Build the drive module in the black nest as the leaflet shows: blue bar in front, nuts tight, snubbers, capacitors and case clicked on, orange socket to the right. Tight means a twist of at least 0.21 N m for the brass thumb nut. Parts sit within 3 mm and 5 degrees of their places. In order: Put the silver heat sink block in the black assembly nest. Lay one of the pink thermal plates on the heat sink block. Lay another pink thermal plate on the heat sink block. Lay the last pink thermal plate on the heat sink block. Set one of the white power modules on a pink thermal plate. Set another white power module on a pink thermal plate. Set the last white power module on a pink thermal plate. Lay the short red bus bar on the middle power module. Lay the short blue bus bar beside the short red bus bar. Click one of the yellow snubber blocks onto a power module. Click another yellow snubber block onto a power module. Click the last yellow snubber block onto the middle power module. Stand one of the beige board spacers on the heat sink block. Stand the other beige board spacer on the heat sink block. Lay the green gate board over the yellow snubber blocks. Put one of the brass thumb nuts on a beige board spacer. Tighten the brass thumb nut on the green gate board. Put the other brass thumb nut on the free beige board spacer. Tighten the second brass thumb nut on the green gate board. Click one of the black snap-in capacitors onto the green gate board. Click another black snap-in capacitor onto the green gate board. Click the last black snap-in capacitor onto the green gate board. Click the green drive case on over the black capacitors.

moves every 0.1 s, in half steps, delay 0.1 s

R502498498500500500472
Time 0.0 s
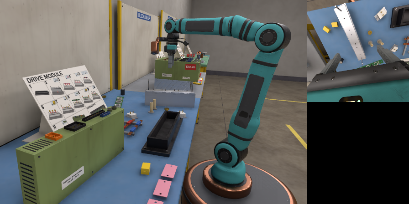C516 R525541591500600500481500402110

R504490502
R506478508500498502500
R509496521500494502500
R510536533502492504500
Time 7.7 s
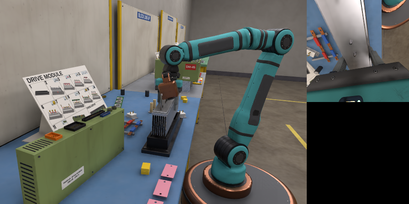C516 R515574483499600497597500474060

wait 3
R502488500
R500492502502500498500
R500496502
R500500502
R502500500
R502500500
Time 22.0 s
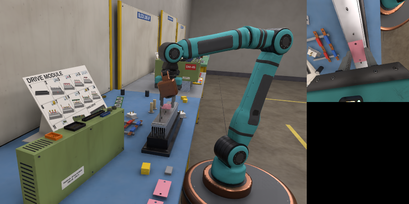C516 R514571484501600500597499474039

R502512500
R502514500
R502514500
R502514500
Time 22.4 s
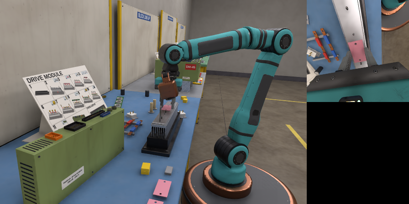C516 R514573484500600501597500475039

R502514500
R502512500
R502508500
hold
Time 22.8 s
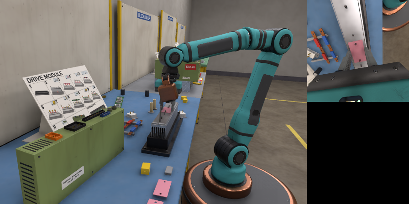C516 R515576484500600501597500475039

hold
hold
R502500500500500500514
R502500500500500500511
hold
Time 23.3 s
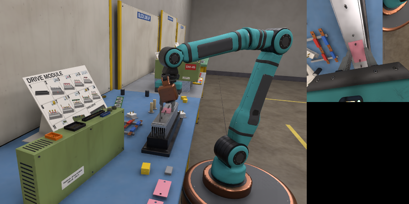C516 R515576484500600500597500475053

hold
R502498500
R502484498
R502464496
R501428486
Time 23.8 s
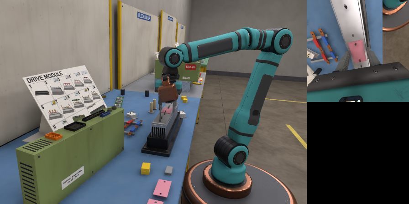C516 R515575484500600501597500475050

R502400472500500500508
R497388444
R495394416
R493418385
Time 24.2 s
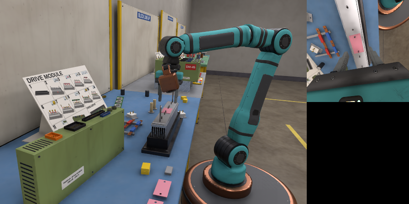C516 R514560479500600501597500475058

R492442365
R490470353
R491488347
R491504345
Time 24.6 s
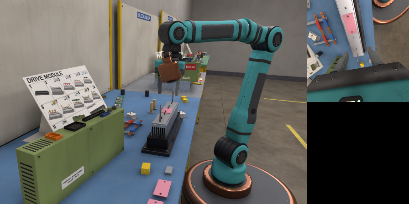C516 R512551458500600501597501475058

R491514345
R491524347
R489530347
R491538351
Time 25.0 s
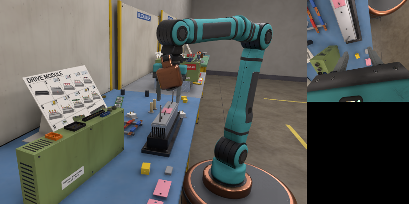C516 R511553436500600501597501475058

R490546353
R492556357
R492566361
R492580369
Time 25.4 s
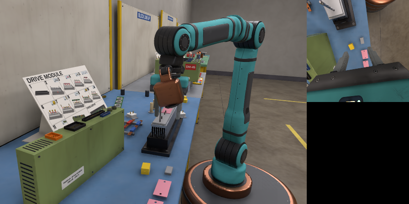C516 R509561410500600501597500475058

R493592381
R494608399
R497616418
R497614444
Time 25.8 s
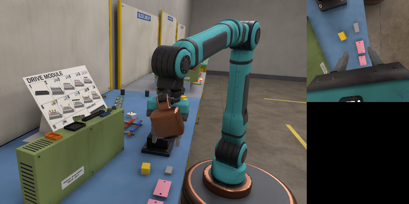C516 R507576391500600501597500475058

R500602464
R501576482
R500554494
R502528498
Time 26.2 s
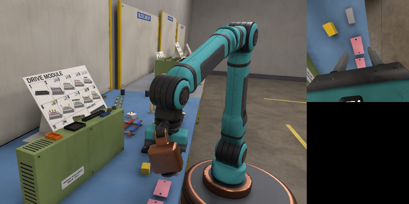C516 R507592385500600501597500475058

hold
hold
R502498502
hold
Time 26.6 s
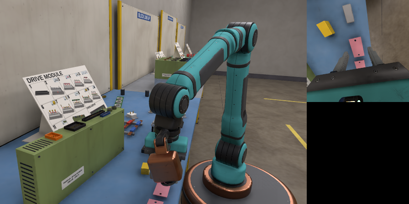C516 R507595385500600501597500475058

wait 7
R500514504
R498530504498502500500
R498542504
R500538502
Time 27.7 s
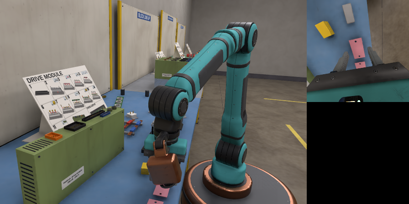C516 R506598385500600500597500474058

R502524502
hold
R502502500
hold
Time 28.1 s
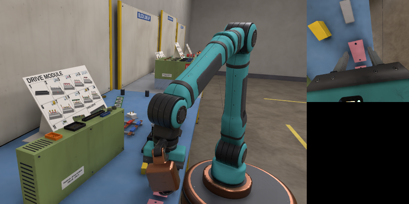C516 R506602385500600500597500474058

R502498500500500500460
R502498502500500500460
R502496502500500500460
R502496502500500502490
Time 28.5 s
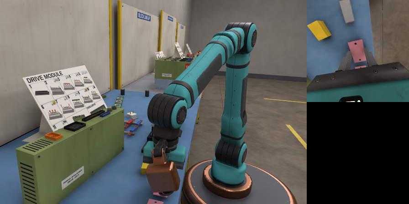C516 R506602385500600500597500474039

R502496500500500502490
R502498500500500500490
R502498500500500500500
R502498502
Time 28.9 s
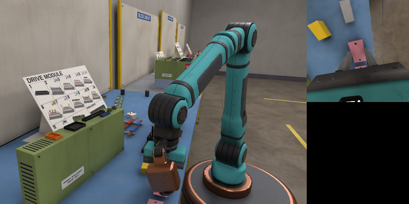C516 R506602385500600500597500474039

hold
hold
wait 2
R502482500
R502462502
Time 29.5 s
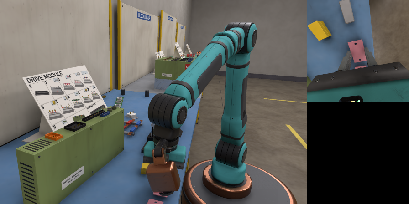C516 R506602385500600500597500474039

R502428506
R503398516
R504378534
R505370556
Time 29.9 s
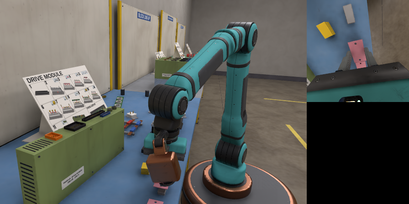C516 R506591386500600500597500474039

R507380581
R508390601
R509408617
R509418625
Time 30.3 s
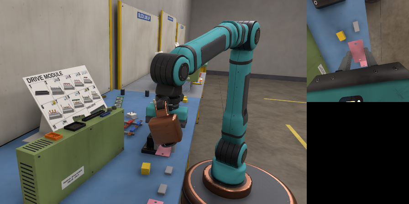C516 R507572399500600499597500474039

R508428633
R508434635
R510436637
R510436637
